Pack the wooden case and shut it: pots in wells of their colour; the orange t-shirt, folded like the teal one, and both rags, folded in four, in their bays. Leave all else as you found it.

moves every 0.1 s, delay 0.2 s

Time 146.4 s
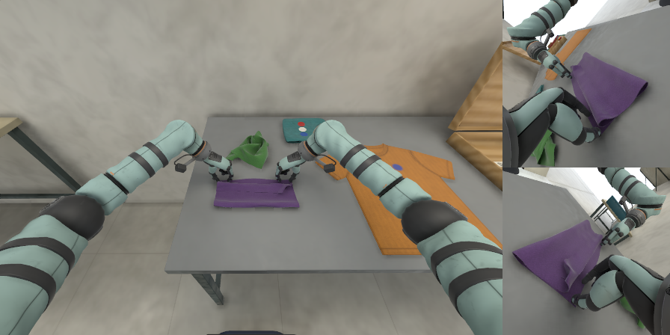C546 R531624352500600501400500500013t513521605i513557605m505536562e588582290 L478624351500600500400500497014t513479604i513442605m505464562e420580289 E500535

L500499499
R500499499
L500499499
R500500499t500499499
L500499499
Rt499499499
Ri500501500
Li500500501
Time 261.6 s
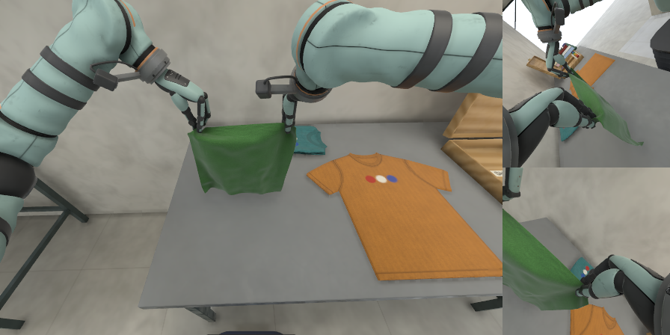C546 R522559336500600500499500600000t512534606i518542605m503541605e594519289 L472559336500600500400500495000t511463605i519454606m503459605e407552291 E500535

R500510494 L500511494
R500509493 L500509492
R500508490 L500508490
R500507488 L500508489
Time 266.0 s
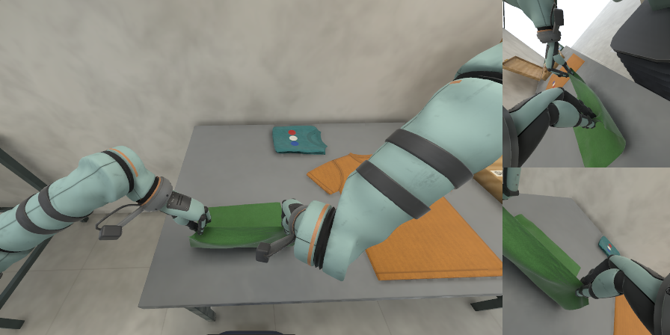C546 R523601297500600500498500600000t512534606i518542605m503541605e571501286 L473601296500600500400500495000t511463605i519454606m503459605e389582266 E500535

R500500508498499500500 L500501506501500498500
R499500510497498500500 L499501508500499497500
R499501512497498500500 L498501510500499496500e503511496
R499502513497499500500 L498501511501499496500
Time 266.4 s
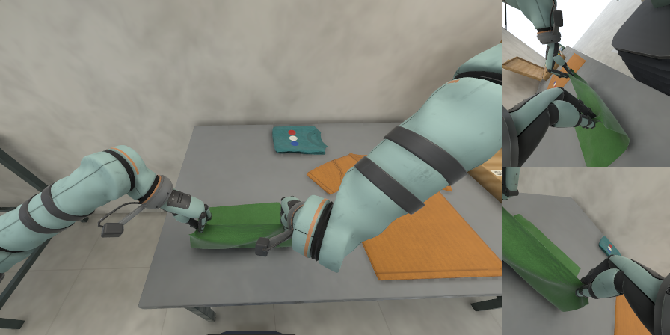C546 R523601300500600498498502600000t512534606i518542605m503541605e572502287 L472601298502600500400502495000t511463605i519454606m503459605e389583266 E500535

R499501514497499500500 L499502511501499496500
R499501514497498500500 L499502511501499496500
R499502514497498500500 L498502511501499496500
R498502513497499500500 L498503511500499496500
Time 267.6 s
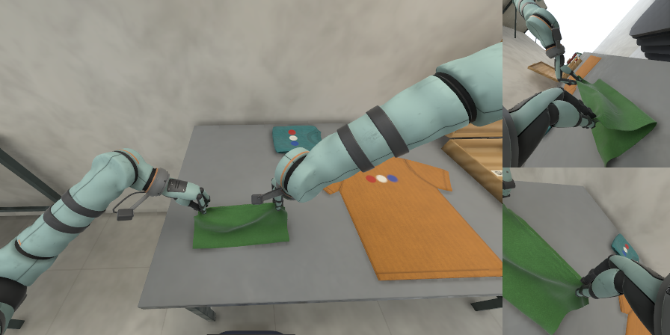C546 R520608317502598481492520598000t512534606i518542605m503541605e576510291 L470608313523597503403523490000t511463605i519455606m503459605e394595260 E500535

R499508509496499500500 L499508508500499495500
R499508508496499500500 L499509507500499495500
R500509506496500500500 L499509505501499496500
R500509505497500500500 L499508504501499497500
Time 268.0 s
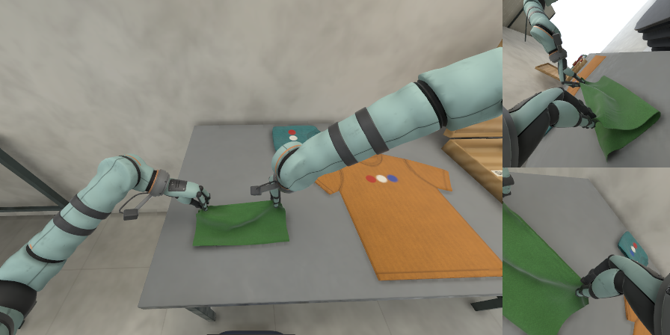C546 R519612322503596474490526596000t512534606i518542605m503541605e575515294 L469612318530595504405530489000t511463605i519455606m503459605e396599258 E500535

R499509504497500500500 L499508504501499497500
R499509504497500500500 L499509504501499497500
R500508504497500500500 L500508503500500497500
R500507504497500500500 L500507502500500497500e509508498
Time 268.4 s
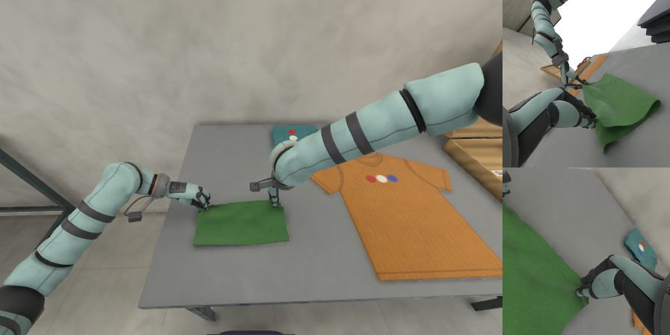C546 R519617324503595468490532594000t512534606i518542605m503541605e574520296 L468617320535593505407536488000t511463605i519455606m503459605e398602256 E500535

R500506503498500500500 L500505502501499498500
R501504502499500500500 L500503502501499499500
L500501500
R501499499500500500500
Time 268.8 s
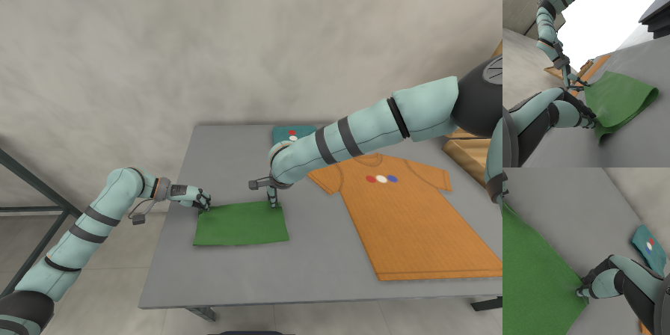C546 R518621326504593464490536593000t512534606i518542605m503541605e573524298 L468621322539592506409540488000t511463605i519455606m503459605e401606255 E500535

L501498499500500500500
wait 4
L501498500
hold
hold
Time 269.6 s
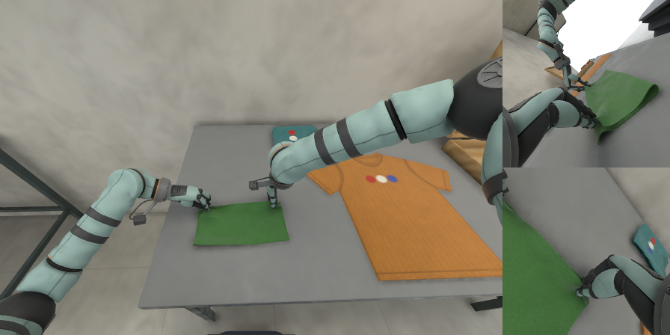C546 R518622327504593463490537592000t512534606i518542605m503541605e573525298 L468621323540592506409540488000t511463605i519455606m503459605e401606255 E500535

hold
Rt501513496i499491497m501498499 Lt503487496i498511496m500500499
Rt501502499i500504501m501506500 Lt502500499i499501499m500493501
Rt500489499i500513501m500516500 Lt502512500i499489500m500488501
Rt501487499i500518500m501514500 Lt502519500i499486500m500482502
Rt501483498i499517498m500513499 Lt503519498i499483499m501484500
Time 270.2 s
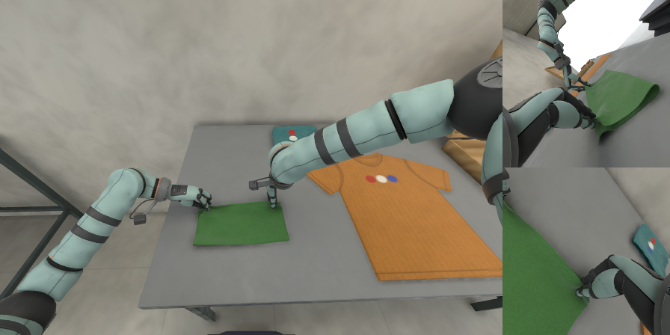C546 R518622327504593463490537593000t512534606i518543606m503544605e573524298 L468621323540592506409540488000t510464605i518454606m503456605e401606255 E500535

Rt500490499i499510499m500508500 Lt501512499i500492499m501491500
Lt500504499
Rm500502500 Li500501500
Li500501500
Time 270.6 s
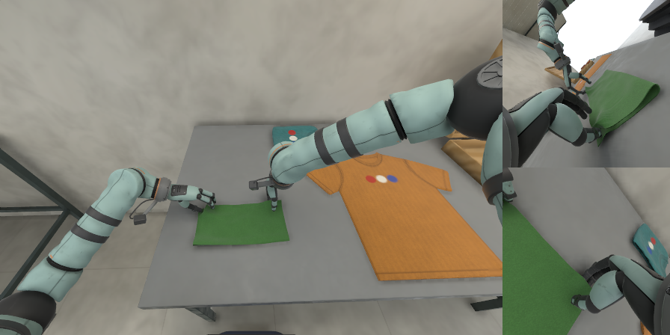C546 R518622327504593463490537592028t513519604i517560605m503559605e573524298 L468621323540592506409540488030t513482604i518439605m504440605e401606255 E500535

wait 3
R502499500 L500499499
R502499503 L498499500
R502498504 L496498501
R502498504 L496498501
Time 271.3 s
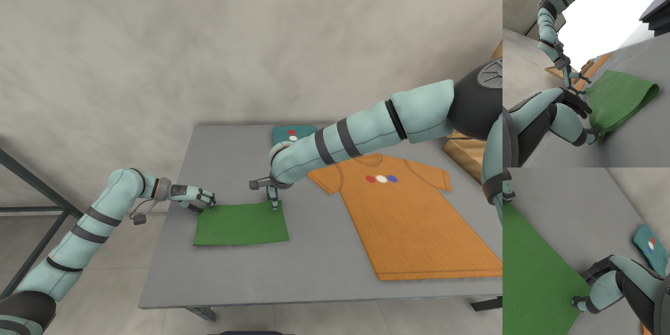C546 R519622327504593463490537593030t513518604i517561605m503560605e573525298 L468622323540592506409540488029t513482604i518440605m504439606e401606255 E500535

R503499505 L496498501
R503499505 L495498502
R502498504 L495498502
R502498504 L495499501500500500500
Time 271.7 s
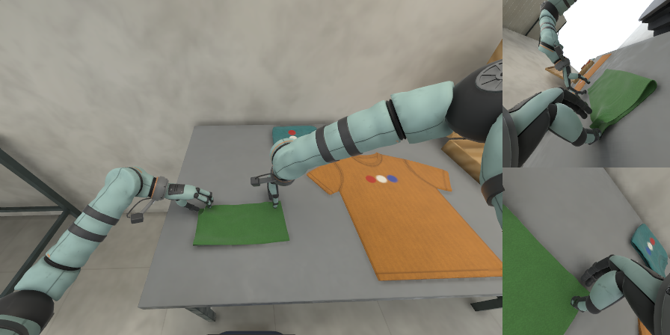C546 R520622330504593463490537592030t513518604i517561605m503560605e573526298 L466621324540591506409540488029t513482604i518440605m504439606e401606255 E500535

R503499504 L496499501
R503499504 L496498501
R502498503 L497498501
R501498501
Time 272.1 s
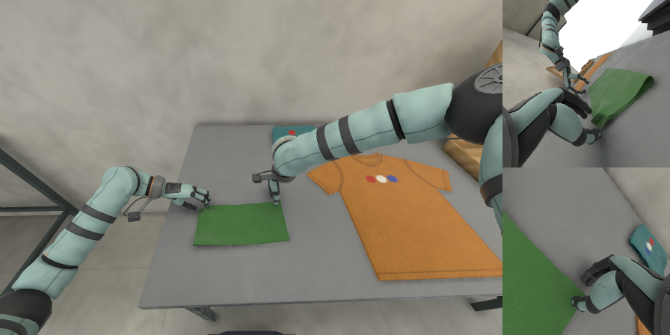C546 R520622332504593463490537592030t513518604i517561605m503560605e574526298 L464622325540591506409541488029t513482604i518440605m504439606e400605255 E500535

hold
hold
R500495499501499500500 L500494499500500501500
R500490498502497500500e498492498 L500490499500501503500
R499485497505495500500e501488496 L501487499499501505500
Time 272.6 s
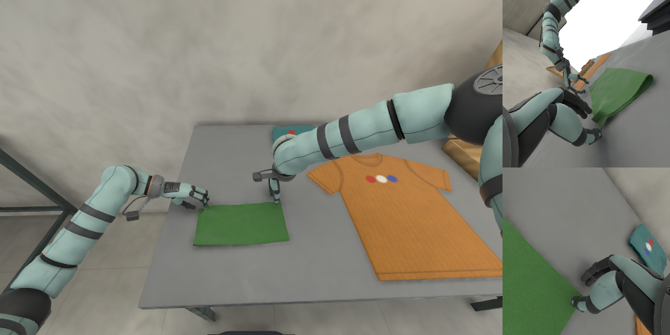C546 R520621333504593463490537592030t513518604i517561605m503560605e574527298 L463622325540591506409540488029t513482604i518440605m504439606e400605255 E500535

R498483496507494501500e504489496 L502484499499501507500
R498483495507492502500 L503484499499501508500
R498484494507491502500 L504485499499501507500
R497487491505489502500 L505487499499501505500
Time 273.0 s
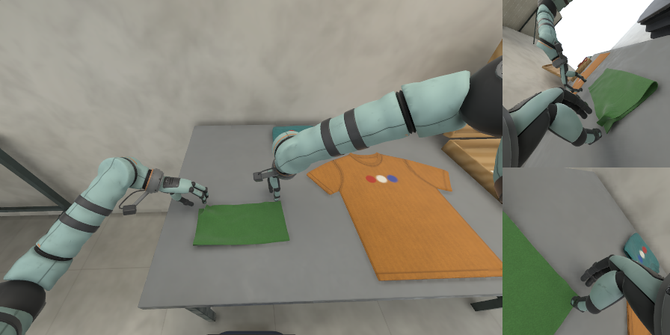C546 R520616332505595470484530594030t513518604i517561605m503560605e575521297 L463616325533594504407534488029t513482604i518440605m504439606e398600259 E500535

R495491488502486502500 L506491499500500504500
R494494487502485502500 L508493499500500503500
R495495487502485502500 L509494499500500503500
R494495487501485503500 L508494500500501503500
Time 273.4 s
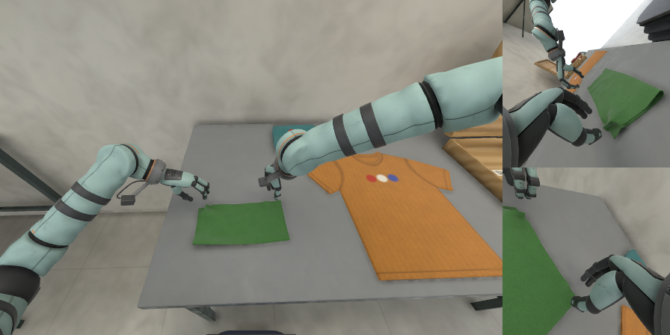C547 R518610329507597479467522592030t513518604i517561605m503560605e579518294 L464611325525597503404525489029t513482604i518440605m504439606e396595263 E500535

R494496487501485503500 L508495499500501503500
R495496487502486502500 L509495499500500503500
R494495486502486502500 L509495499500500503500
R494496486501485503500 L508494499500500503500
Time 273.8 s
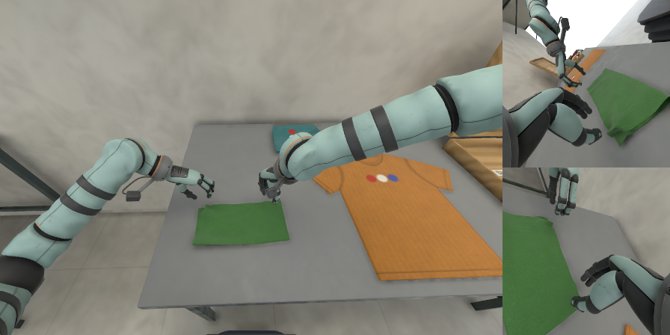C547 R515609324508598482448519583030t513518604i517561605m503560605e583519293 L467610325521598503403521490029t513482604i518440605m504439606e397593266 E500535

R494496487501485503500 L508494499500501503500
R494495486502485503500e502500499 L508495500499501503500
R494495486502485502500 L508495500499500503500
R494496486502486502500 L508494499500500503500
